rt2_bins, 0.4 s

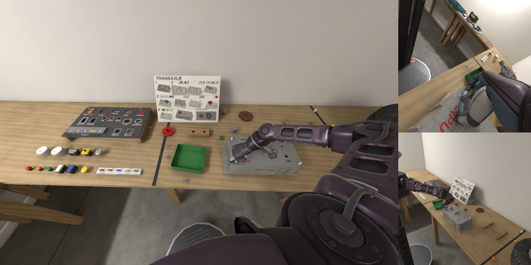R 342 -299 99, 0 0 -100, 14 99 0, 14, tips 14 21 90, 15 60 92, 5 36 62, -8 33 55, -18 33 50. Base. Head -20 50. Camera 120 -28 672, 61 -22 -77, -34 -94 0

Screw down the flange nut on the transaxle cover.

0 138 130 127 128 128 128 213 128 128 128 127 128 128 128 128 128 128 128 128 128 128 128 128 128 128 128 128
